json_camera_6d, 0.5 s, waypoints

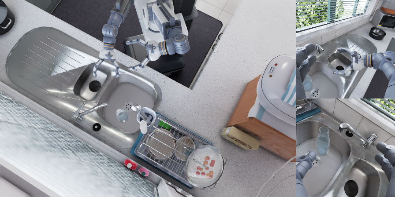R -241 -136 1232, -15 94 32, -93 -3 -36, 108, tips 0 -63 146, 12 62 147, -12 62 147. L -83 -205 1020, -94 14 30, -13 -99 7, 109, tips 0 64 146, 12 -62 147, -12 -62 147. Camera 1545, 0 -22 -98
{"right": {"position": [-0.241, -0.136, 1.232], "rotation": [0.324, 0.352, -0.878, -0.934, -0.028, -0.356], "gripper": 0.108, "thumb": [0.000, -0.063, 0.146], "index": [0.012, 0.062, 0.147], "middle": [-0.012, 0.062, 0.147]}, "left": {"position": [-0.083, -0.205, 1.020], "rotation": [-0.310, -0.025, -0.950, -0.129, -0.989, 0.068], "gripper": 0.109, "thumb": [0.000, 0.064, 0.146], "index": [0.012, -0.062, 0.147], "middle": [-0.012, -0.062, 0.147]}}

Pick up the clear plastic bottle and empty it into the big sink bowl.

{"right": {"position": [-0.175, -0.050, 1.207], "rotation": [-0.020, 0.159, -0.987, -0.998, -0.060, 0.010], "gripper": 0.109, "thumb": [0.000, -0.063, 0.146], "index": [0.012, 0.063, 0.146], "middle": [-0.012, 0.063, 0.146]}, "left": {"position": [-0.028, -0.188, 0.987], "rotation": [-0.200, -0.175, -0.964, -0.185, -0.960, 0.212], "gripper": 0.109, "thumb": [0.000, 0.064, 0.145], "index": [0.012, -0.063, 0.146], "middle": [-0.012, -0.063, 0.146]}}
